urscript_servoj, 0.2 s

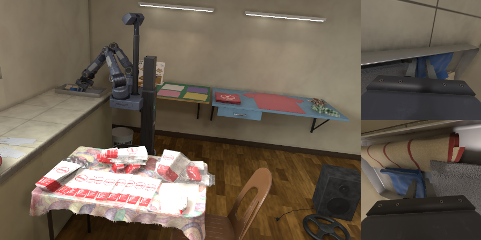R joints 20 47 25 105 -84 25 -26, 553 -170 35, 42 14 -90, -91 0 -42, 22. L joints -57 72 -44 89 -129 -21 82, 552 -72 35, 42 -14 -90, 91 0 42, 22. Torso joints 516. Base. Camera -667 2417 823, 7 -93 -36, -99 -11 8
servoj([0.3458, 0.8234, 0.4333, 1.8256, -1.4631, 0.4396, -0.4569]) # right
rq_move(203) # right
servoj([-0.9981, 1.2547, -0.7619, 1.5481, -2.2549, -0.3622, 1.4276]) # left
rq_move(203) # left
set_torso([0.516])
set_base([0.000, 0.000, 0.0000])

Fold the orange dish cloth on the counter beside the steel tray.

servoj([0.3511, 0.7985, 0.4393, 1.8484, -1.4527, 0.4404, -0.4606]) # right
servoj([-1.0203, 1.2395, -0.7727, 1.5680, -2.2558, -0.3691, 1.4331]) # left
